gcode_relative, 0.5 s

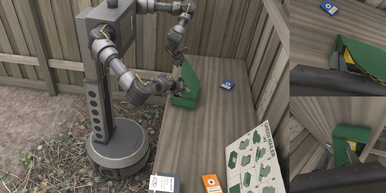R 525 -91 958, 46 58 -67, -83 2 -56, 53. L 499 157 949, 55 -1 -83, 7 -100 6, 2. Base. Camera 628 -1322 1948, -21 73 -65, 96 28 1

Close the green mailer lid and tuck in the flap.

T1 G91 G1 X-0.8 Y0.5 Z0.9
T2 G91 G1 X0.0 Y0.0 Z0.0 A0.1 B-0.2 C0.0 S0.0
